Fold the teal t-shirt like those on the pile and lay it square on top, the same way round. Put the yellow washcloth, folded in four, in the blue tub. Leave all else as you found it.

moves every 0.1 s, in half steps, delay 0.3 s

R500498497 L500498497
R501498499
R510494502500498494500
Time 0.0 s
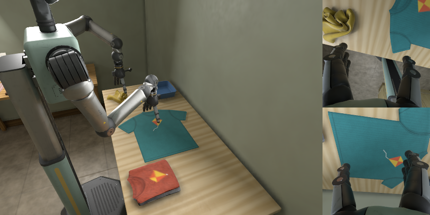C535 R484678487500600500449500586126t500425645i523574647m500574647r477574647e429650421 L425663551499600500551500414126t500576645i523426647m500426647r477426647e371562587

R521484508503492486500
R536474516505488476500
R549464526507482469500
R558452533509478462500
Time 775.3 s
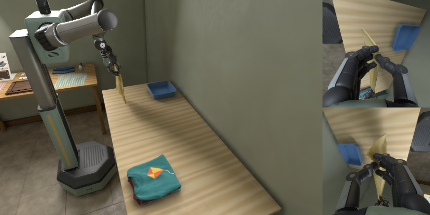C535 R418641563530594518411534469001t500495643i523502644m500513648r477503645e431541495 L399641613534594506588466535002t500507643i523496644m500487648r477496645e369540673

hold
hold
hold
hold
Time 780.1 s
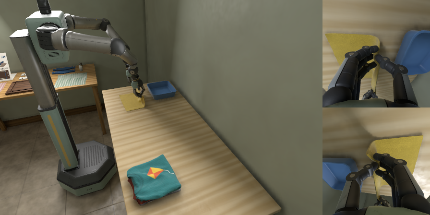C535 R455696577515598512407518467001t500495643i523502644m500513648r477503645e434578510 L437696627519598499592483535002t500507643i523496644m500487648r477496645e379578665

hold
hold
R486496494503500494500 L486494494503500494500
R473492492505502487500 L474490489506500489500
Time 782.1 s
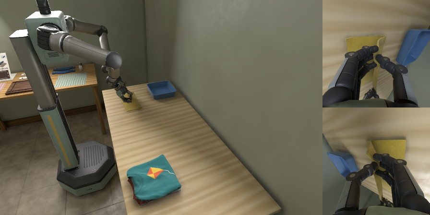C535 R433704569548584524420554475001t500495644i523502644m500513648r477503645e430594496 L413704617553584514578446532002t500507643i523496644m500487648r477496645e369595671

R482518492503500492500e497512514 L480516494503500492500
R483518494503500492500e499508523 L482518492503500492500
R487516495503500492500e500504530 L485518495503498492500
R489514497503500492500e499506528 L486516497502498493500
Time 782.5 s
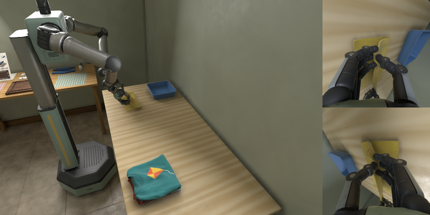C535 R429708568554581525423559476001t500495644i523502644m500513648r477503645e429598497 L409708616557580516574441531002t500507643i523496644m500487648r477496645e371597667

R493508498 L490508498500500494500
hold
hold
hold
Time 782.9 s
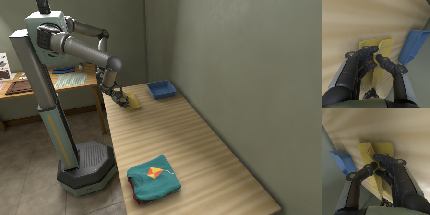C535 R427711567558577527426564477001t500495644i523502644m500513648r477503645e428600503 L406712615562577518571436531002t500507643i523496644m500487648r477496645e374599662

R501494499 L501494501
R514476503500500503500e497500459 L514476506498500504500
R528456510498500507500e496498430 L529456511497500508500
R535450511497500508500 L535450511497500508500
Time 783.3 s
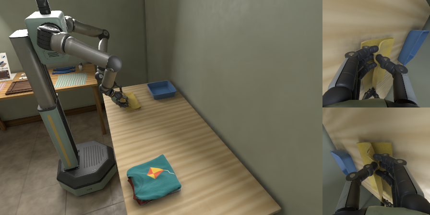C535 R427711567558577527426564478001t500495644i523502644m500513648r477503645e429599502 L407711615562576518570436530002t500507643i523496644m500487648r477496645e374598662

R535454511497500508500 L536456513497502508500
R535468511497500508500 L533468513495502510500
R535480511497500508500 L535480514497500508500
R538488514497500508500 L536490516497500508500
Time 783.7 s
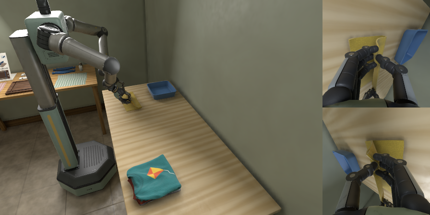C535 R434702570554580526423559476001t500495644i523502644m500513648r477503645e428599490 L414702617557580515574441531002t500507643i523496644m500487648r477496645e369595671

R539494513497500508500 L538494514497500508500
R533498513497500508500 L533496513497500508500
R524498508497500506500 L524500508495502507500
R507504502500500500500 L507506502500500500500
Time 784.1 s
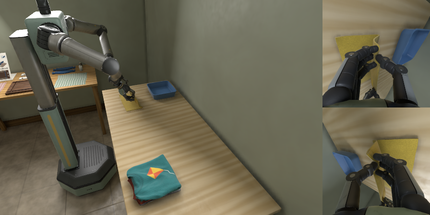C535 R442700572548584524419553475001t500495644i523502644m500513648r477503645e428598489 L422700620552584513578447533002t500507643i523496644m500487648r477496645e368592673

R492514497502500493500 L490512498502498493500
R478526491503500489500 L475524491505500490500
R471532489505500490500 L471532489505500490500
R469532487505502490500 L471532489503498489500
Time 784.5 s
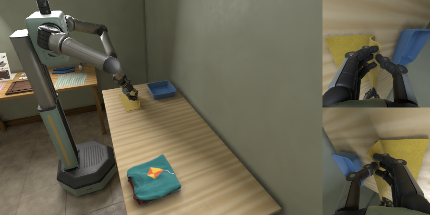C535 R445701573548585524419553475001t500495644i523502644m500513648r477503645e428598490 L424701621551585512579448533002t500507643i523496644m500487648r477496645e368593673

R472532488503502489500 L472530490503498489500e499524487
R476526489503500492500 L475526491503500492500e498524489
R479520492503500494500 L478522493502500493500e496522490
R481518491502500493500 L480518494502500493500
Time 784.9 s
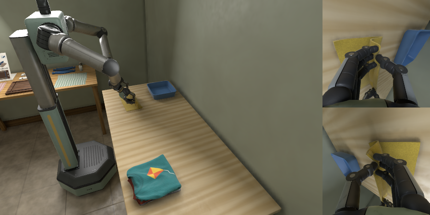C535 R439708571554580525423560477001t500495644i523502644m500513648r477503645e427602492 L419708619557581515574441532002t500507643i523496644m500487648r477496645e368598670

R479516492502500493500 L480516494503500494500
R482514492503500494500 L482514495503500494500
R483514494503500494500e494514511 L482514495502500493500
R485512495503500494500e493518507 L483512494502498493500
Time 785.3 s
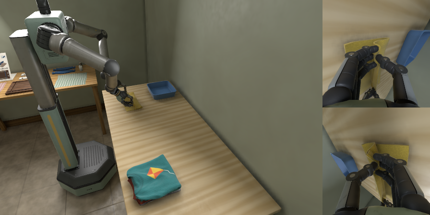C535 R435713570558577527426563478001t500495644i523502644m500513648r477503645e426603496 L415713617561578517572437531002t500507643i523496644m500487648r477496645e369601667

R486510494502502496500e493514507 L485508495
R490506495e495508507 L489504497500500497500
R496500498500500497500e497504503
hold
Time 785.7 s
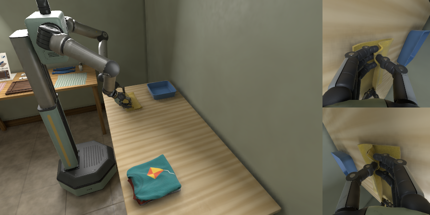C535 R432715569561575528428566479001t500495644i523502644m500513648r477503645e425606498 L412715616564575518569434530002t500507643i523496644m500487648r477496645e371603663

hold
R492498497 L493498498
R487496495e496506490 L487496498
R485496495e495510486 L485496495501500499500
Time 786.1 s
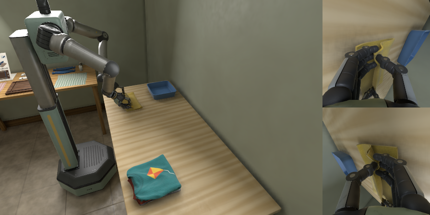C535 R432716569561574528429567479001t500495644i523502644m500513648r477503645e425606498 L411716616564574518568434530002t500507643i523496644m500487648r477496645e372603662

R486498494e495508488 L485496495
R487498495500500500500e496506490 L486498497
R489496497e495506486 L489498497
R489496497497500506500t500506497i500502501m500490496r500501500e493506474 L489498497498500504500t500494497i500499500m500509497r500501500
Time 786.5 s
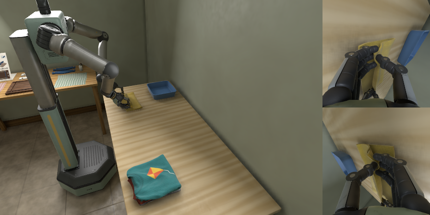C535 R429715568561574528429567479001t500495644i523502644m500513648r477503645e424608497 L409715615565574518568433530002t500507643i523496644m500487648r477496645e372603662

R490496495497498511500t500500499i500505502m500493498r500504502e491504464 L490496498497500511500t500501500i500496502m500505498r500496501
R492498497495498513500t500492501i500510502m500499498r500509502 L490496498495500513500t500506501i500492502m500501499r500492502
R492496497495498513500t500495501i500506502m500496498r500506502 L490496498495502513500i500494502m500502499r500494501
R492496497495500513500t500491501i500506501m500499498r500507501 L493496495495502513500t500508501i500493501m500498499r500492501
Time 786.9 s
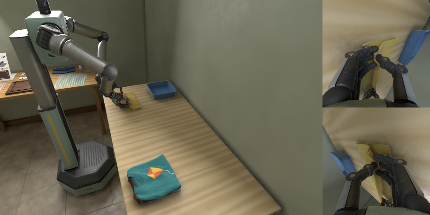C535 R427715567558577527426563478001t500494644i523504645m500513648r477504645e423609492 L407715614562577517571436530003t500508644i523495645m500487648r477495645e370603664

R494496497495500513500t500495501i500502501r500503500 L494496497495500513500t500504501i500497500m500500499r500497500
R493496498495498513500t500494500i500505500m500504500r500505500 L493498498495500513500t500505501i500495500m500496500r500495500
R494496497497498514500t500499500i500502500m500502501r500502500 L493498498495502513500t500502500i500498500m500498500r500498500
R493498498497500514500t500496500i500505500m500505501r500504500 L494496497494502514500t500505500i500495500m500495500r500495500
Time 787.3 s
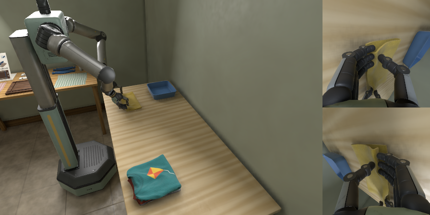C535 R426715566550583524421555475007t500486645i523511646m500511646r477512647e420611485 L405714614554583514577444532010t500515645i523487646m500487646r477487647e364605670

R494498497495500513500t500499500i500502500m500502500r500502500 L494496497494502514500t500501500i500499500m500498500r500499500
R494498497495498513500t500495500i500505500m500505500r500505500 L496498498495500513500t500504500i500496500m500496500r500496500
R497496497495498513500t500494500i500506500m500506500r500506500 L497498500497500511500t500504500i500496500m500496500r500496500
Rt500495500m500505500 L497498500t500504500i500496500m500496500
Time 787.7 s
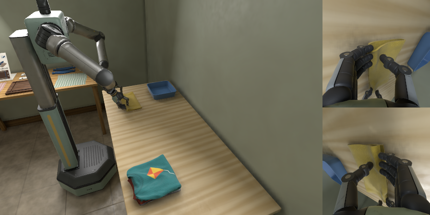C535 R425714566542588522416546473014t500483645i523515647m500515647r477515647e418612482 L404714613546588510582454533017t500518645i523483646m500484646r477483647e360606673

hold
Rr500501500 L499498499499500501500
L499498499
hold
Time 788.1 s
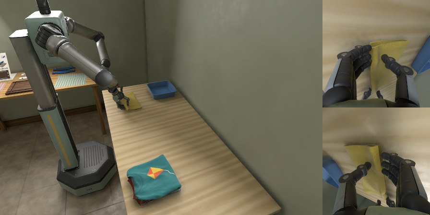C535 R424714565536591521413541471025t500478645i523521647m500520647r477521647e418612481 L404714613541591509584458534024t500522645i523480646m500480646r477480647e360606673

hold
hold
hold
R496498501
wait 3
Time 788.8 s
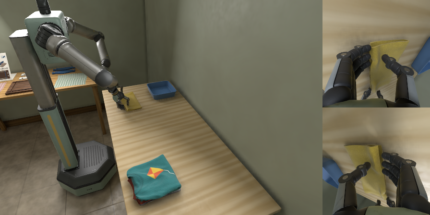C535 R424714566536591521413541471025t500478645i523521647m500521647r477521647e418612482 L404714613541591508585459534025t500522645i523479646m500479646r477479647e360606673

R500502500495500510500 L499502499497502508500
R500504500494498520500i500499500r500499500 L499504499492502518500
R499504499492498524500 L497504500492502524500
R497504497489500524500 L496502498492502524500
R496502498489500524500 L494502497492500524500
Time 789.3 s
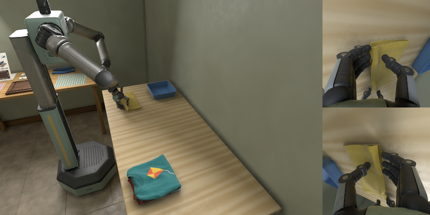C535 R424714566532593519412536470025t500478645i523521647m500521647r477521647e418613483 L404714613537593506587463534025t500522645i523479646m500479646r477479647e360606673

R494500500492498524500t500501500 L493502498492502524500t500499500
R493500498492498524500m500499500 L494500497491502522500i500501500m500501500r500501500
R492500497491498522500 L493500495491502522500
R492498497492498515500 L490500495494502517500
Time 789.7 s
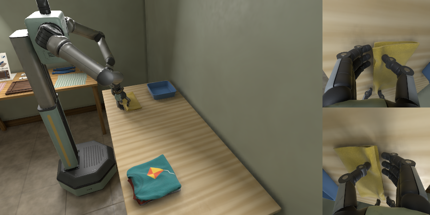C535 R423716565515598513407518468025t500478645i523520647m500521647r477520647e419613488 L402716613520598500592481535025t500522645i523479646m500479646r477479647e362605672

R489498497494500511500 L489498497497500511500
R485500495497500508500 L486498497498500507500
R483500494498500507500 L483498494498500507500
R482500492497498508500 L482500492497500508500
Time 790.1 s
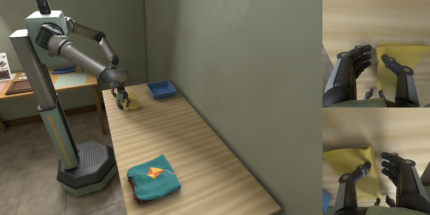C535 R422716565501600507406503466024t500478645i523520647m500520647r477520647e421612492 L401716612506600495594497534024t500522645i523480646m500480646r477480647e364605670

R480498494497498508500 L482500492497500508500
R483498494498500507500 L480500494498502507500
R482496492497500506500t500499500i500501500m500501500r500501500 L482496492497504506500t500501500i500499500m500499500r500499500
R484484485500500497500 L485482487500514500500
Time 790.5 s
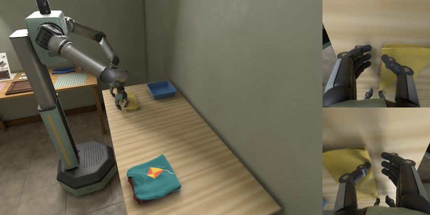C535 R418716564494600505406497465024t500478645i523520647m500520647r477520647e420613493 L397716611500600493594503534024t500521645i523480646m500480646r477480647e364605670

R485470478505500490500t500498500i500502500m500502500r500502500 L488468484505524493500t500502500i500498500r500498500
R490460468505502487500t500498500i500502500m500502500r500502500 L491458478506530489500t500502500i500498500m500498500r500498500
R491456464505502487500 L493458474505532490500
R494460467503500492500t500498500 L495470477503534494500t500502500m500498500
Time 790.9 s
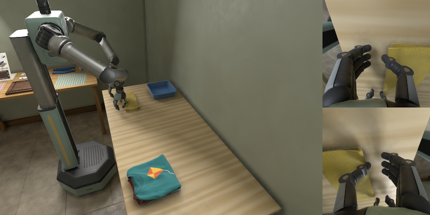C535 R415714561494600505406496465025t500478645i523521647m500521647r477521647e420612488 L394714609498600492596504527025t500522645i523480646m500479646r477480647e365604670

R494468470503500497500i500501500m500501500r500501500 L494484481503534500500t500501500i500499500r500499500
R494470473i500501500m500501500r500501500 L495488480503534500500
R494470473501500499500t500499500i500501500m500502500r500501500 L495490480503534500500t500501500i500499500m500499500r500499500
R494472473501500499500t500499500i500501500r500501500 L494492481503534500500
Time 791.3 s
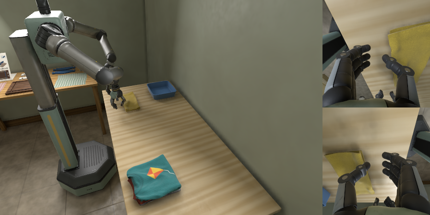C535 R413705554501600508406504466029t500476645i523522647m500522647r477522647e420608478 L393706604502600495600498503029t500524645i523478647m500478647r477478647e368600668

R493472471501500499500t500499500i500501500r500501500 L495492480501534501500
R493472471503500500500t500499500i500501500r500501500 L495492480501534501500
R494474473503500500500t500499500i500501500m500501500r500501500 L495492480503534500500t500501500i500499500r500499500
R494476473501500499500t500499500i500501500r500501500 L495492480501534499500
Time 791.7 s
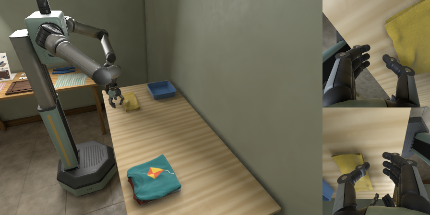C535 R413699548502600510406505466031t500475645i523524647m500524647r477524647e419604471 L392705600500600497597499478030t500525645i523477647m500477647r477477647e373599664

R495476472501500499500t500499500i500501500m500501500r500501500 L495494480501534499500
R495476474501500499500t500499500i500501500m500501500r500501500 L496494481503534500500
R495478474501500499500t500499500i500501500 L496494481501534501500i500499500m500499500r500499500
R494480473503500500500t500499500i500501500m500501500r500501500 L496496481501534501500e521486475
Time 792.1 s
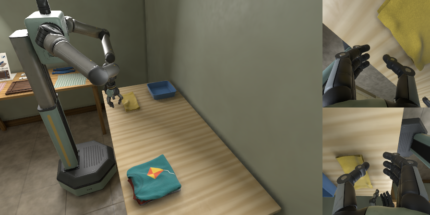C535 R412694542503599511406506466033t500474645i523525647m500525647r477525647e417600463 L392703596500600498588499453031t500526645i523476647m500476647r477476647e377597660

R494482473503500500500t500499500 L496496481503534500500
R495484474501500499500t500498500i500501500m500501500r500501500 L498496480503534500500
R495486474503500497500t500499500 L496496481503534500500t500501500m500499500
R497486476t500499500i500501500m500501500r500501500 L498496483501534499500
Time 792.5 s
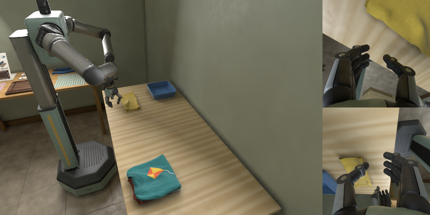C535 R411689536503599513406507467035t500473645i523526647m500526647r477526647e414596455 L391703591499600500573501432032t500526645i523475647m500476647r477475647e381595654

R497488476501500499500t500499500i500501500 L499496482500534500500
R497490476i500501500m500501500r500502500 L499498482501534501500
R498494477503500500500t500499500i500501500 L499498484503530500500
R498496486 L499498490501518499500
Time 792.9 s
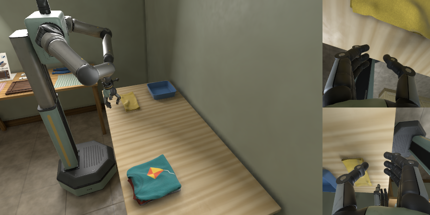C535 R411687530504599515406509467037t500472645i523526647m500527647r477526647e410592449 L391702587499600502554502416033t500526645i523475647m500475647r477475647e384593649

R499498496501500499500
hold
R497498503 L497500503500500500500
L497500503 B500499500
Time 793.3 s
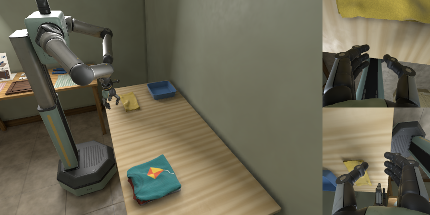C535 R411686526504599517406510467038t500471645i523527647m500527647r477528647e407590445 L392702584499600503538503408034t500527645i523475647m500475647r477475647e386593645

B504492500
B511478500
B517464500
B521456500
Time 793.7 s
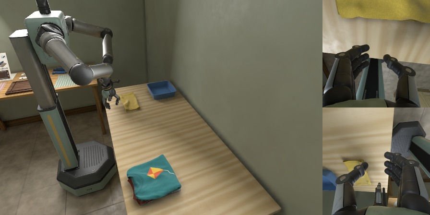C535 R411686527505599516406510467038t500471645i523527647m500527647r477528647e407590444 L392702584499600503538503407034t500527645i523475647m500475647r477475647e387593644

B523453500
B521457500
B516467501
B509482501
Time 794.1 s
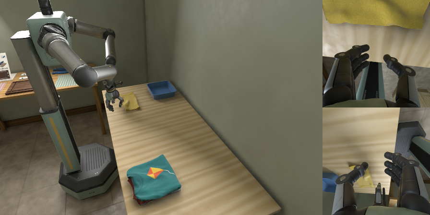C535 R423686514505599516406510467039t500471645i523527647m500527647r477528647e421590430 L404702572499600503538503408034t500527645i523475647m500475647r477475647e401593631

B506494500
B512498500
B525495500
B536490500
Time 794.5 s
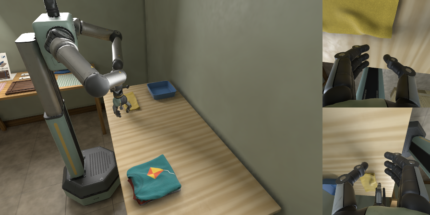C535 R434686504505598517406510467039t500471645i523527647m500527647r477528647e430590423 L414702562499600503538504408034t500527645i523475647m500475647r477475647e408593624

B542488500
B543488500
B538489500
B527492500
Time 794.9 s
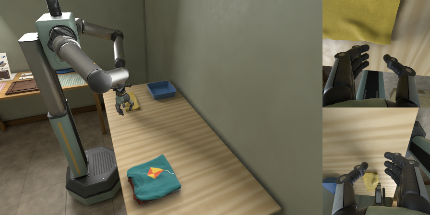C535 R444685507505599516406511467039t500471645i523527647m500527647r477528647e443590425 L425702565500600503538503408034t500527645i523475647m500475647r477475647e422593625

B514496501
hold
hold
hold
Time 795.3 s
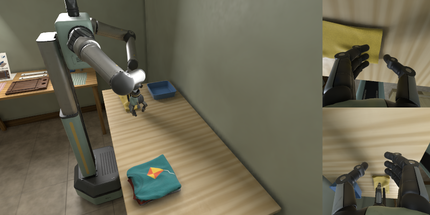C535 R461686507504599517406510467039t500471645i523527647m500527647r477528647e456590425 L442702565498600503538503408034t500527645i523475647m500475647r477475647e435593626

hold
hold
hold
hold
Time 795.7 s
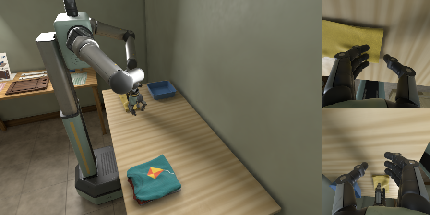C535 R459686507505598517406510467039t500471645i523527647m500527647r477528647e456590425 L440702565499600503538503408034t500527645i523475647m500475647r477475647e435593626

hold
hold
L497502500m500501500
L497516500503502500500t500501500i500499500m500499500r500499500
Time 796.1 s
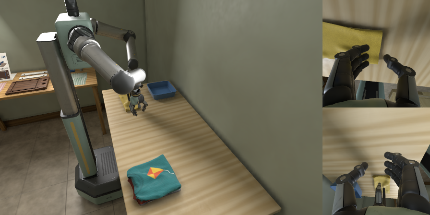C535 R461686507505598517406510467039t500471645i523527647m500527647r477528647e456590425 L441702565499600503538503408034t500527645i523475647m500475647r477475647e435593626

L493532498506504503500
L492538497508504503500i500498500r500498500
L493534498507502502500i500499500r500499500
L492530500507502502500t500501500i500499500m500499500r500499500
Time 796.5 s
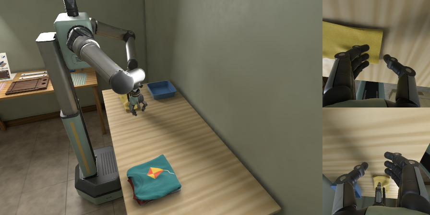C535 R460686507505599517406510467039t500471645i523527647m500527647r477528647e456590425 L440704565499600505537505407034t500527645i523475647m500475647r477475647e435595623

L494526500507504502500i500499500
L497522500
L499518501
L497516503500500500500
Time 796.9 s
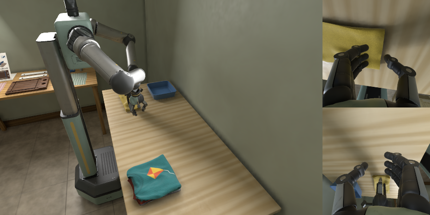C535 R460686507505598517406510467039t500471645i523527647m500527647r477528647e456590425 L439712565496599510535511407036t500528645i523474647m500474647r477474647e435599617

L497516503
L499512501
L499508501
L497504500
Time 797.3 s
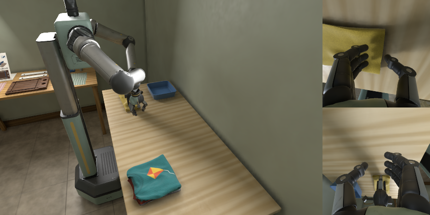C535 R460686507505599517406510467039t500471645i523527647m500527647r477528647e456590425 L439716565496599511534512407037t500528645i523473647m500473647r477473647e435602615

hold
hold
hold
hold
